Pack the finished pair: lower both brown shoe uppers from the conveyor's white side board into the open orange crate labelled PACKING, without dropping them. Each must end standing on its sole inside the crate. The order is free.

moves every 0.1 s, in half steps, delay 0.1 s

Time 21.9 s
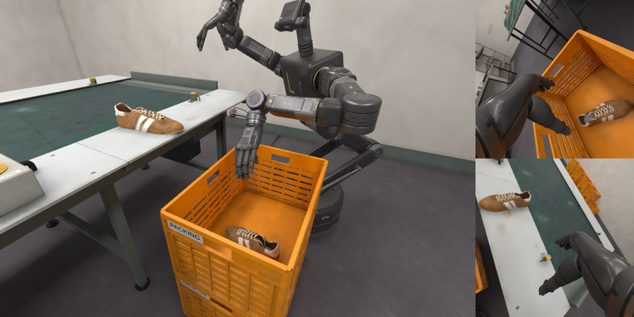C530 R476522522500600500402500482096t515488623i521606624m504606625r487607622l472604602e497512596 L509603407515598487553503584096t515511624i521396625m503396625r487395622l472397603e584554395

L458388519509492521500
L452396522509492521500
L441398525510492519500
L435406529510494519500e442468519
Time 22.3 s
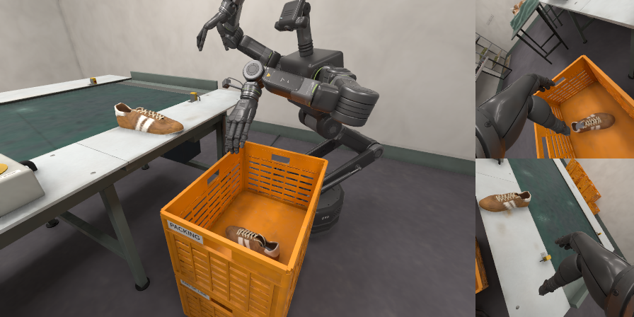C530 R476522522500600500402500482096t515488623i521606624m504606625r487607622l472604602e497512596 L500581411501600494548504588096t515511624i521396625m503396625r487395622l472397603e580548396

L427410531509494521500
L421420533509492521500
L416426535509492521500
L411438536509492521500
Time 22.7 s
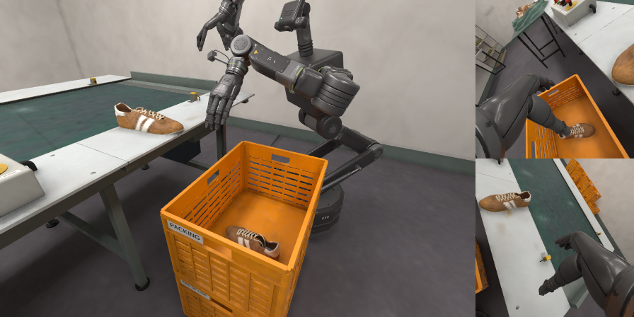C530 R476522522500600500402500482096t515488623i521606624m504606625r487607622l472604602e497512596 L484564418488599502543504590096t515511624i521396625m503396625r487395622l472397603e567542400

L405444538509494521500
L401454538509494521500e428478550
L397462540509492521500e430480556
L397470540509492521500e431486561
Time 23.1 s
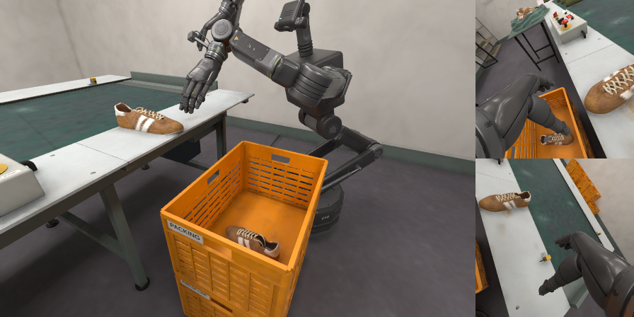C530 R476522522500600500402500482096t515488623i521606624m504606625r487607622l472604602e497512596 L463554425475596508538503592096t515511624i521396625m503396625r487395622l472397603e553538409

L394476541508492523500e430492567
L395484540508492523500e436496570
L395492540509492521500e436498577
L402496536508494520500e444498576
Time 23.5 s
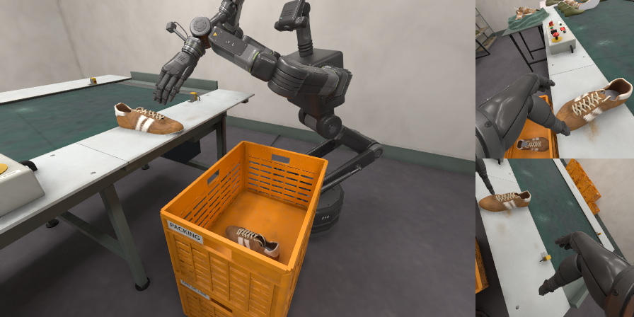C530 R476522522500600500402500482096t515488623i521606624m504606625r487607622l472604602e497512596 L441550433461591512532501595096t515511624i521396625m503396625r487395622l472397603e539535422

L412498533506494519500
L427500527505494516500
L441498521505496512500
L468498513502498508500
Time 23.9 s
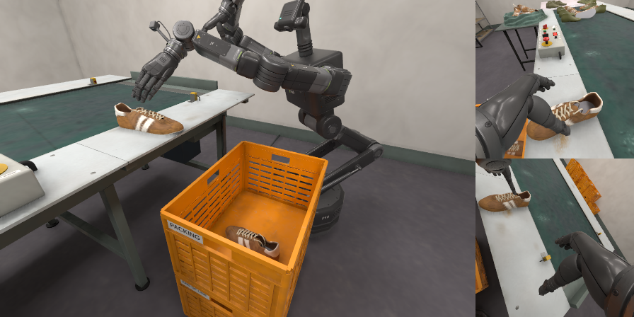C530 R475522522500600500402500482096t515488623i521606624m504606625r487607622l472604602e497512596 L423549440451586515529500596096t515511624i521396625m503396625r487395622l472397603e529534438

L491498504
hold
hold
hold
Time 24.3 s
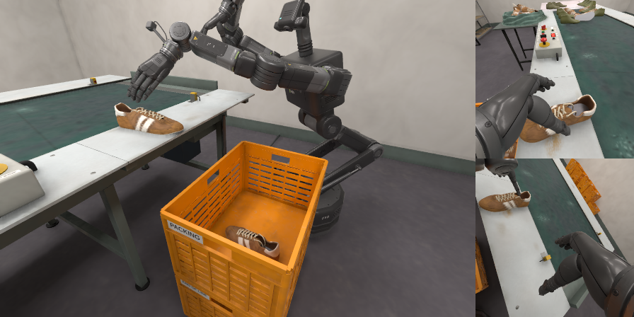C530 R476522522500600500402500482096t515488623i521606624m504606625r487607622l472604602e497512596 L420549441448584515528500596096t515511624i521396625m503396625r487395622l472397603e527534442

L499524502t500502499i500498499m501497500r500498500l500498499
L495550504
L493570505
L494572503
